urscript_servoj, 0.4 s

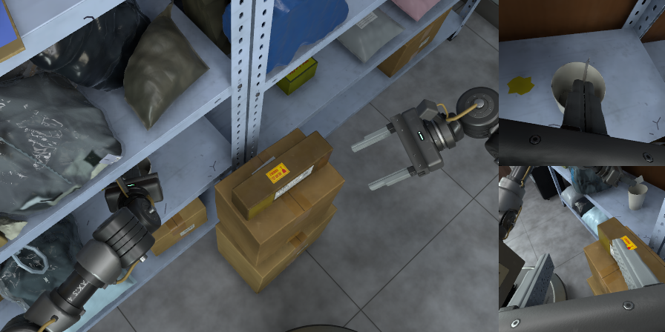R joints 121 16 -88 70 -37 65 -93, 509 51 838, -33 82 -47, 93 37 0, 70. L joints -25 110 43 120 -69 -22 -29, 543 524 634, 75 25 -61, 32 -95 1, 0. Torso joints 183. Camera 152 269 1646, 39 0 -92, 7 -100 3
servoj([2.1190, 0.2871, -1.5333, 1.2160, -0.6542, 1.1415, -1.6291]) # right
rq_move(94) # right
servoj([-0.4432, 1.9278, 0.7556, 2.0956, -1.2072, -0.3793, -0.5145]) # left
rq_move(255) # left
set_torso([0.183])

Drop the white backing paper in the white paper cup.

servoj([-0.4948, 1.9330, 0.7336, 2.0595, -1.1545, -0.3795, -0.5422]) # left
rq_move(251) # left
